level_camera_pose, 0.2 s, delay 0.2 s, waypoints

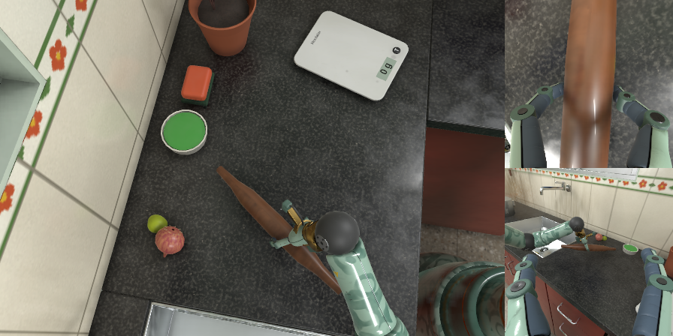R 448 553 354, -91 7 -41, -42 -17 89, 83, tips 0 -50 96, 0 49 97. L 29 828 183, -44 88 20, 74 23 64, 33, tips 0 22 96, 0 -22 96. Camera 1733, -3 93 35, 100 4 0
R612638339409507459458483589083t500500500i500500500 L507707296456588520574523564033t500500500i500500500

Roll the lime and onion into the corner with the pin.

L524707296457585529586530541020t500464478i500546459
